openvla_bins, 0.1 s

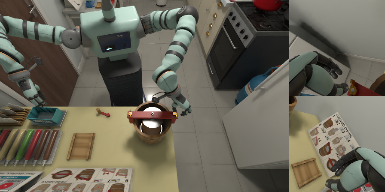R -447 20 606, 2 53 84, 42 76 -49, 17, tips 13 25 104, 18 54 105, 4 54 105. L 158 72 625, 2 53 85, -89 -39 26, 21, tips 13 -24 104, 18 -56 105, 3 -58 105. Base. Camera 1608, -2 -54 -84

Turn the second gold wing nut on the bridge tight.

128 128 128 128 128 128 53 128 128 128 128 128 128 128 128 128 125 126 129 128 128 128 0 128 130 128 128 127 128 128 128 128 128 128 128
